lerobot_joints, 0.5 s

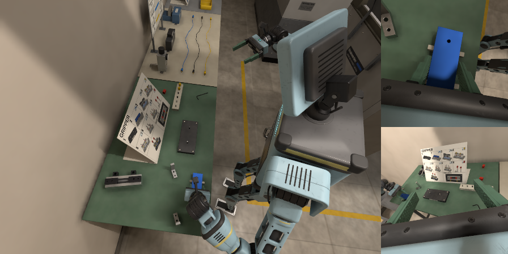R joints 13 70 34 131 -72 62 -2, 375 -308 402, 64 68 -36, 71 -70 -9, 110. L joints -5 41 12 126 -107 88 -51, 307 300 34, 19 -54 -82, -95 -32 0, 51. Torso joints 507. Base. Camera 290 547 984, 18 -50 -85, -90 -43 6
{"right_j1.pos": 13.2, "right_j2.pos": 69.9, "right_j3.pos": 33.7, "right_j4.pos": 130.9, "right_j5.pos": -72.4, "right_j6.pos": 62.2, "right_j7.pos": -2.0, "right_grip.pos": 100, "left_j1.pos": -5.1, "left_j2.pos": 40.8, "left_j3.pos": 12.0, "left_j4.pos": 126.2, "left_j5.pos": -106.6, "left_j6.pos": 87.8, "left_j7.pos": -51.0, "left_grip.pos": 47, "t1.pos": 507.2, "forward.pos": 0.0, "left.pos": 0.0, "turn_left.pos": 0.0}

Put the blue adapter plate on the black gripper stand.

{"right_j1.pos": 13.2, "right_j2.pos": 69.9, "right_j3.pos": 33.7, "right_j4.pos": 131.0, "right_j5.pos": -72.4, "right_j6.pos": 62.2, "right_j7.pos": -1.9, "right_grip.pos": 100, "left_j1.pos": 11.8, "left_j2.pos": 37.3, "left_j3.pos": -2.3, "left_j4.pos": 126.7, "left_j5.pos": -112.3, "left_j6.pos": 92.1, "left_j7.pos": -38.5, "left_grip.pos": 38, "t1.pos": 507.4, "forward.pos": 0.0, "left.pos": -0.1, "turn_left.pos": 0.0}
